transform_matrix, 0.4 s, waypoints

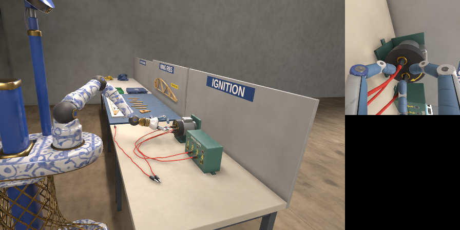R 686 197 105, 97 -5 -22, 13 -67 73, 33, tips 0 -24 133, 21 12 133, -22 13 133. Base. Camera 198 -1091 625, 35 89 -30, 93 -35 7
matrix: 0.181 0.131 0.975 0.686 0.745 -0.665 -0.049 0.197 0.642 0.735 -0.218 0.105; gripper: 0.033; thumb: 0.000 -0.024 0.133; index: 0.021 0.012 0.133; middle: -0.022 0.013 0.133
base: 0.000 0.000 0.000

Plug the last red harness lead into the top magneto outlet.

matrix: 0.286 0.532 0.797 0.610 0.791 -0.601 0.117 0.227 0.541 0.597 -0.592 0.119; gripper: 0.030; thumb: 0.000 -0.023 0.133; index: 0.020 0.012 0.133; middle: -0.020 0.012 0.133
